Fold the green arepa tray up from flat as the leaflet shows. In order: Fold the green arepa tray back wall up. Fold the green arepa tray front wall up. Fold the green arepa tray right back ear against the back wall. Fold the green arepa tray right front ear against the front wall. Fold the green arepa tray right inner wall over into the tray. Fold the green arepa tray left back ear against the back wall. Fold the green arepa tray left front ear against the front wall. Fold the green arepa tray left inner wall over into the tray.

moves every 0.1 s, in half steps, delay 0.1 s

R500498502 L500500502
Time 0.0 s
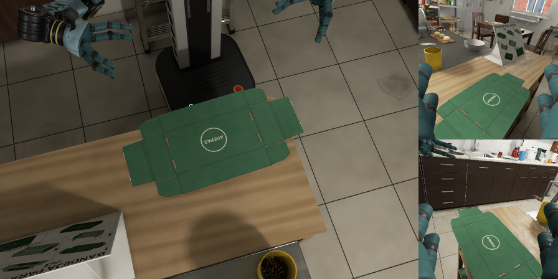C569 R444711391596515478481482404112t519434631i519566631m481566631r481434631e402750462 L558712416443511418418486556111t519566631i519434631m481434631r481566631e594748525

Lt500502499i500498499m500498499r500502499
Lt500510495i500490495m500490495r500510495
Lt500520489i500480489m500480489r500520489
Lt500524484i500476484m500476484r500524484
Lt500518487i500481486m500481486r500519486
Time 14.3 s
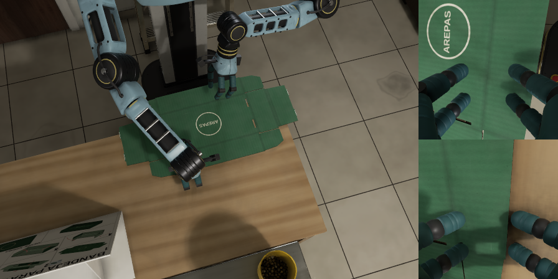C569 R484788341493596528528529408040t519472612i519528612m481528612r481472612e440723385 L507779402487591460465533587040t519528631i519472631m481472631r481528631e582743458

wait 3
R496498503
hold
hold
R496500503
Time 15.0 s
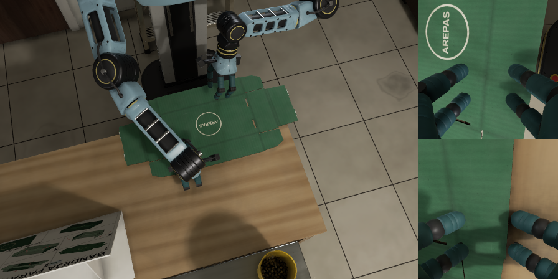C569 R484788341493596528528529408040t519472612i519528612m481528612r481472612e440724385 L507780402486591460465533588040t519528631i519472631m481472631r481528631e581744458

hold
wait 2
L498506500
R500498502498498502500 L498514500
R500500502 L496518501
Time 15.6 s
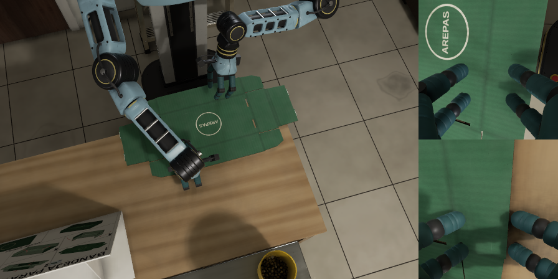C569 R484788341493596528528529408040t519472612i519528612m481528612r481472612e439724385 L507780402487591460465533588040t519528631i519472631m481472631r481528631e581744458

L496518503
L498516502
L498516502e496508509
L500514502500498500500
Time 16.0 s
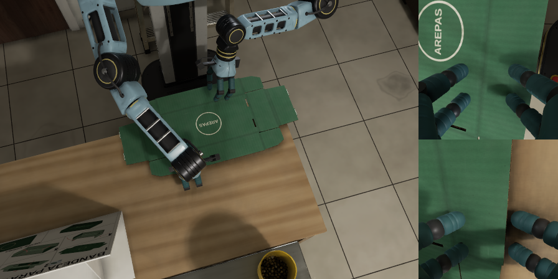C569 R484788341492596528528529409040t519472612i519528612m481528612r481472612e440723385 L507783402486591460465533588040t519528631i519472631m481472631r481528631e581744459

R497498505 L498512502
R497498513
R492500522 Lr500501501
R488500531e465532507 L500502500r500502501
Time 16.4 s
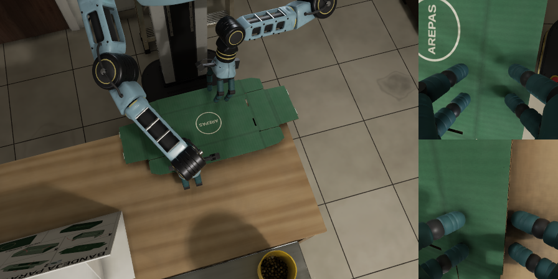C569 R484788342492596528528529409040t519472612i519528612m481528612r481472612e439724385 L507785402487591460464533587040t519528631i519472631m481472631r481527630e580745460

R487500537e461532508
R490500531r500499501 L500500500r500503501
R492500522 L498498500
R496502511496500499500 L498492502
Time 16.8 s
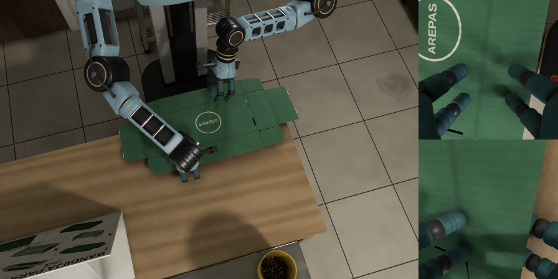C569 R482788347492596527528528408040t519472612i519528612m481528612r481472612e433729386 L507785402487591460464533587040t519528631i519472631m481472631r481528631e580745460

R497502507487500497500 L498488502t500503500i500497500m500497500r500505500
R499506504474500493500 L500482502r500505500
R497506505465500491500 L500478500t500506500i500494500m500494500r500506500
R499508504459500488500t500499501 L498476500t500507500i500492500m500492500r500506500
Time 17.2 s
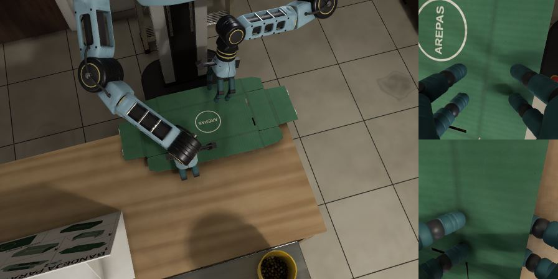C569 R482789347494598518529519406040t519472612i519528612m481528612r481472612e428731387 L507783402487591460464533587045t519531631i519470631m481470631r481533631e581745460

R499508504459500488500r500499500 L500478498498500498500i500494500m500494500r500504500
R499510504465500489500 L499478494495500497500t500509500i500490500m500490500r500509500
R499508504471500490500t500500501i500499500m500499500r500501500 L499478486493498495500t500505500i500494500m500494500r500505500
R498506502478500492500t500504498i500492497m500492497r500507497 L501478477490498492500t500512500i500488500m500488500r500512500
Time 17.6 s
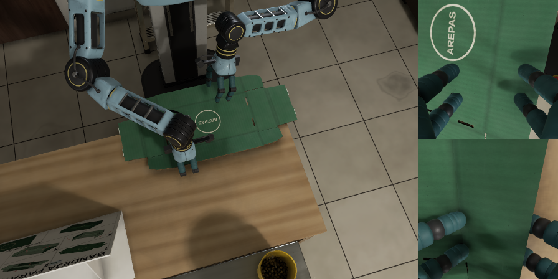C569 R482790347501600497529497404040t519473612i519529613m481529613r481472612e417735389 L507779401488590459464535587063t519540631i519461631m481461631r481540632e581744458

R500504500483500495500t500509496i500485493m500485493r500514494e482514514 L502478469487496488500t500505500i500494500m500494500r500505500
R500506500487498497500t500513493i500477487m500477487r500520489 L504476460483496487500t500513500i500487500m500487500r500513500e488492464
R500508500487500495500t500514492i500478487m500479487r500522488 L503476454480496484500t500505500i500494500m500494500r500506499e490482453
R500508500487500495500t500516490i500483487m500483487r500522485 L504476448478494482500t500510500i500489500m500489500r500511499e494470442
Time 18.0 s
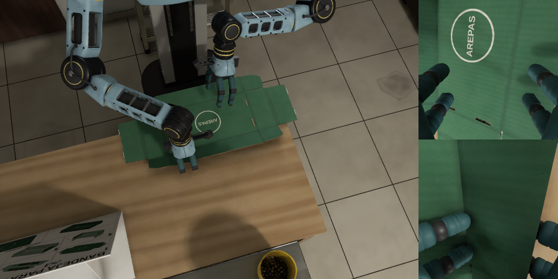C569 R482790348503599489529489405019t519481607i519516607m481516607r481481607e414737391 L508775395494587452465544583085t519552631i519450631m481450631r481550632e579744454

R498506500485500495500t500507496i500494495m500493495r500510494 L503474446476494480500e498454429
R498506502487500497500t500500499i500500499m500499500r500500501 L503478453478494484500r500506500e502446430
R498506502487500497500t500499501i500501502m500500502r500494505 L503482463481496488500e502446440
R497506505487500497500 L503488477488498492500e503462463
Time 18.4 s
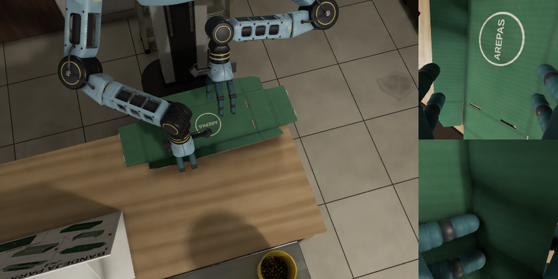C569 R482791347506598482529481406014t519485606i519515607m481514607r481489602e411738393 L508772386505580441468558575101t519559631i519441631m481441631r481558631e578738443

R497506507485500495500t500499502r500498505
R497508507483500495500t500503499i500492495m500492495r500507498
R497508507481500496500t500507496i500486489m500486489r500513492
R497508507479500496500t500508495i500483486m500483486r500515489
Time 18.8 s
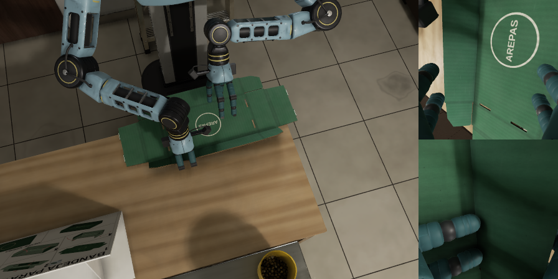C569 R482791348508597475528474408012t519487606i519514608m481514608r481487605e408739394 L509770384507578438469561573101t519559631i519441631m481441631r481559631e578733438

R497506505478500494500i500485487m500485487r500513491
R497506507478500494500i500486489r500507498
R495506507480500494500t500506496m500486488
R496506509481500496500
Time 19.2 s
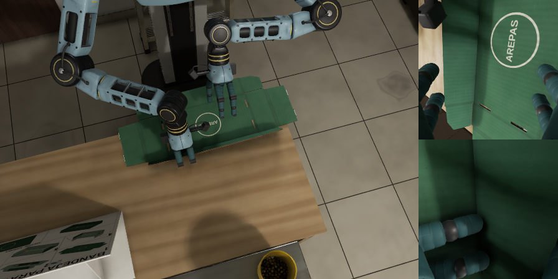C569 R482790348511593465527463411008t519488606i519512607m481512607r481493601e405740396 L509771384507578438469561573101t519559631i519441631m481441631r481559631e578733438

R496506509481500496500
R497504507483500497500
R497502505487500497500
R499500504i500486487m500486487
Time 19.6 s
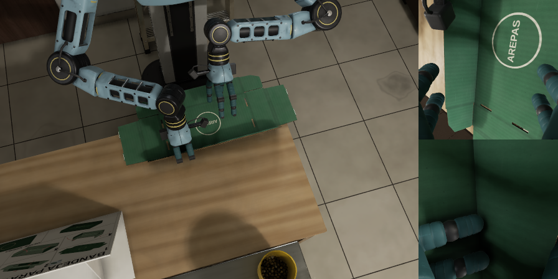C569 R481790349513589457526455415007t519489606i519512607m481512607r481493601e402740397 L509770384507578438469561573101t519559631i519441631m481441631r481559631e578733438

R498498502494500499500
hold
Ri500488488
hold
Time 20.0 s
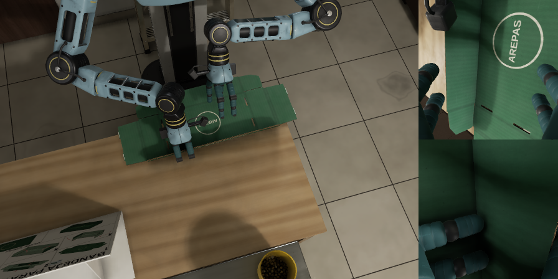C569 R481789349514588455525453416006t519489606i519510607m481510607r481492602e401740398 L509770384507578438469561573101t519559631i519441631m481441631r481559631e578733438

Rt500504497
hold
hold
hold
R499502496 B498500500
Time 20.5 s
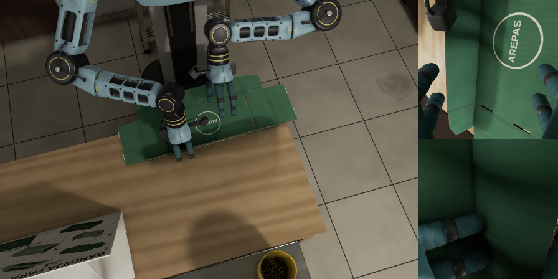C569 R481789349514588455525453416005t519489606i519510607m481510607r481492602e401740398 L509770384507578438469561573101t519559631i519441631m481441631r481559631e578733438

R500502492 B496500500
R503500487 B493500500
R505500483m500488488 B491500500
R506500478 B490500500
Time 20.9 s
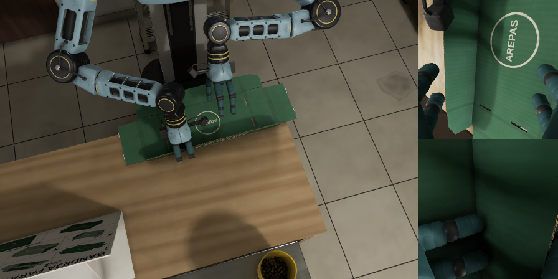C569 R481789349514588455525453416005t519489606i519510606m481510607r481492602e401740399 L508771386507578438469561573101t519559631i519441631m481441631r481559631e578733440

R507500474 B488500500
R508502470 B487500500
R510500467 B486499500
R509500465 B485499500
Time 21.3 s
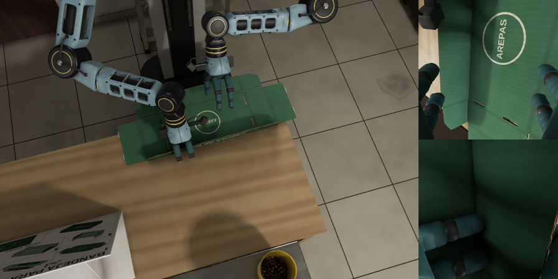C569 R481789350513588455526453416005t519489606i519510606m481510607r481492602e402740402 L507770391507578438469561573101t519559631i519441631m481441631r481559631e576733445

R509500463 B484500500
R509500463 B484500500
R511500463 B484500500
R511500463 B484500500
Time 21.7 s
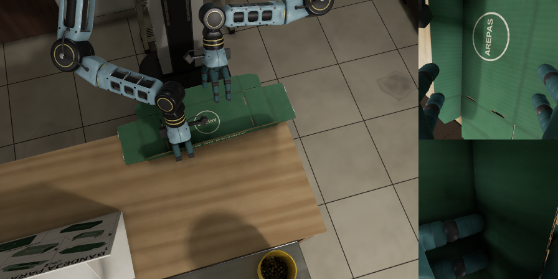C569 R481789350513588455526453415005t519489606i519509606m481510606r481492602e404739406 L505770397507578438469561573101t519559631i519441631m481441631r481559631e574733451

R511500465 B485500499
R510500467 B486500499
R509500472i500490490 B488500500
R507500474 B489500500
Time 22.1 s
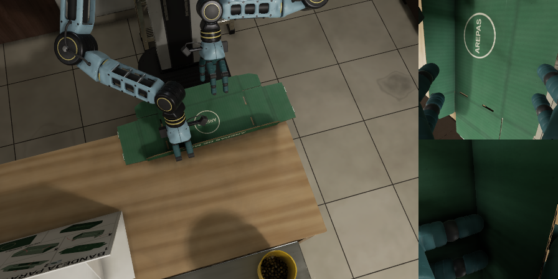C569 R481789350513588455525453415004t519489606i519509606m481510606r481492602e406738411 L503770403507578438469561573101t519559631i519441631m481441631r481559631e572733457

R508500478t500504498 B491500500
R505500483 B493500500
R503500487 B496499500
B498500500
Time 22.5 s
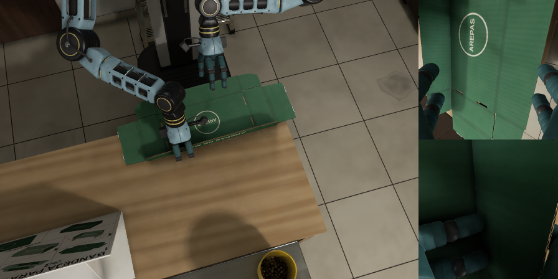C569 R481789350513588455526453416004t519489606i519509606m481510606r481492602e408737413 L502770407507578438469561573101t519559631i519441631m481441631r481559631e571733461

hold
hold
L500500502
hold
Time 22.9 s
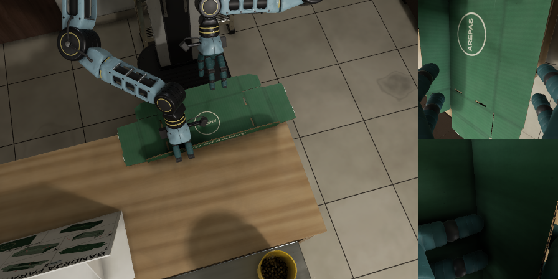C569 R481789349513588455526453416004t519489606i519509606m481510606r481492602e408736413 L502771407507578438469561573101t519559631i519441631m481441631r481559631e571733461

Rr500508496
Ri500490491
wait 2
R498498500491502498500 L488514502488500492500t500505500i500495500m500495500r500505500e490436443
R498496500485504495500 L484532501476498484500t500506500i500494500m500494500r500506500e466380395
R498498498483504495500 L489542498471498477500t500506500i500494500m500494500r500506500e434358377
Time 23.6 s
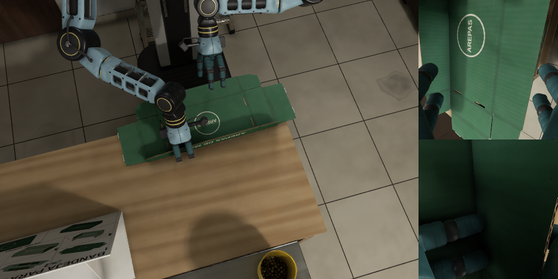C569 R481789349513587453525451416004t519489606i519509605m481509606r481492602e408736414 L500772407508575435470564571107t519562631i519438631m481438631r481562631e571731459

R496500499485504495500 L497542495472496475500i500497500m500497500r500503500e414388399
R498508498 L501536494477496478500t500501500e410428429
R498512498 L500528492480498482500e421460453
R500516500 L503522485485498485500e441480471
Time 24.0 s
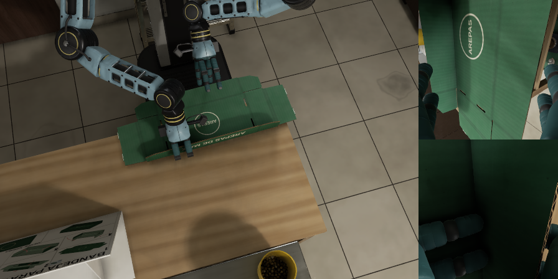C569 R481788349514585449523447418004t519488606i519509606m481509606r481492603e406737414 L499778406519561423479579558111t519566631i519434631m481434631r481566631e558711441

R500518500 L503518477487500488500e458488482
L505512473492500491500e473490489
R498514500489502496500r500509493 L507506472495500495500
L508492478502500500500
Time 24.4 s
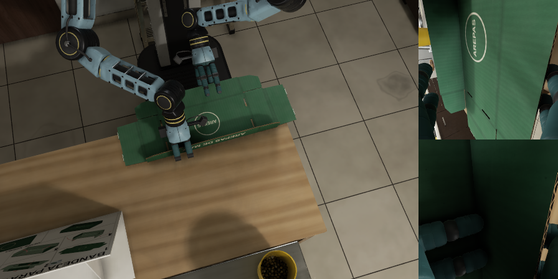C569 R481789349514586451523449417004t519489606i519509606m481509607r481491603e407737414 L500781402523554419484584551111t519566631i519434631m481434631r481566631e550708437

L506478480507500503500
R500514500487500497500t500505496m500489490r500508495 L506468480509500506500
R500514502 L508466478512500508500
R500514502487498497500 L511468473515500511500r500497501
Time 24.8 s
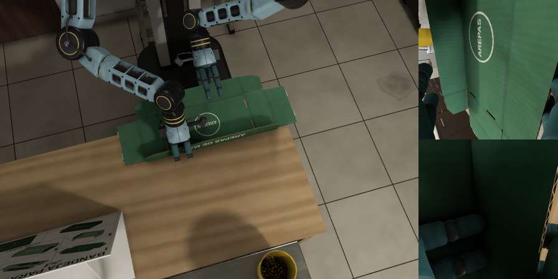C569 R481789349513586450522449417003t519489605i519509606m481509607r481492603e407737414 L501778399522557421483582555111t518569630i519434631m481434631r481569630e551705437

R501514504 L512472469519500514500t500497501i500497499m500497499r500498501
R499514504487496497500 L513478465522500516500t500497501
L515484462524500518500t500498500i500495498m500496498r500499500
R499514506489494496500 L516488458524500520500i500497498m500497498
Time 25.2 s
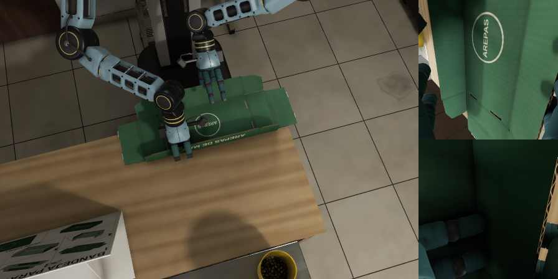C569 R480789349514585450522448417002t519490605i519509606m481508607r481492603e407737414 L503775395517568429478573565111t518572628i519432630m481432630r481571629e558699439

L517490456524502520500t501499499i500495497m500495497r500500499
R499514506489494498500r500508495 L517494454524502520500i500496497m500496497r500500499
L517496454524502520500t500501498i500494496m500494496r500503497
R499514506487494498500 L517498454524502520500t500500499
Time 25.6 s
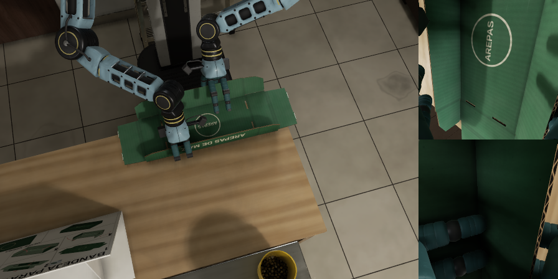C569 R480789349514586450523448418001t519491605i519509606m481508607r481492603e407737414 L505774389508580441471559575111t519576625i519427627m481427627r481575626e565695442

L517500454524504520500t500503497i500493495m500493495r500505495
L517502456522504518500t500502498r500505496
L516504458522506518500t500507496i500492494m500491494r500508494
L515506462520506516500t500509494i500493495m500492495r500511493
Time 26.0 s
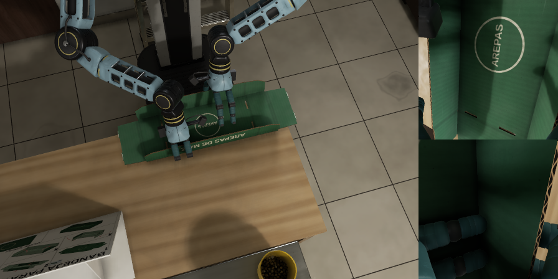C569 R480789349514585450523448418001t519491605i519509606m481508607r481492603e406737414 L507774382498588453467544584111t519579622i519420622m481420623r481579622e567693444

L512504467520506516500t499510494i500494496r500512492
L509506476518506517500t499513491i500491495m500493496r500516489
L508506478517506515500i500494496m500496497r500513490
L505508483517506515500t500512489i500493494m500494495r500513487
